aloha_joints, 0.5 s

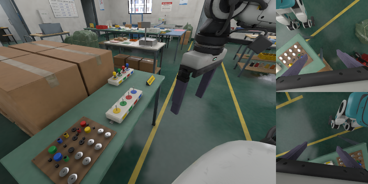R joints 18 113 11 128 -54 98 -140, 268 -350 288, 0 0 -100, 0 100 0, 128. L joints 141 60 -124 101 -65 97 -144, 418 341 281, 0 0 -100, 0 100 0, 128. Torso joints 351. Base. Camera 141 -51 528, 66 -46 -59, -58 -82 0
[2.457, 1.042, -2.158, 1.767, -1.130, 1.696, -2.516, 1.00, 0.313, 1.974, 0.197, 2.240, -0.937, 1.711, -2.450, 1.00, 0.351, 0.000, 0.000, 0.000]

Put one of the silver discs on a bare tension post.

[2.461, 1.050, -2.157, 1.772, -1.132, 1.701, -2.517, 1.00, 0.309, 1.976, 0.200, 2.240, -0.937, 1.708, -2.449, 1.00, 0.351, 0.010, 0.001, 0.240]
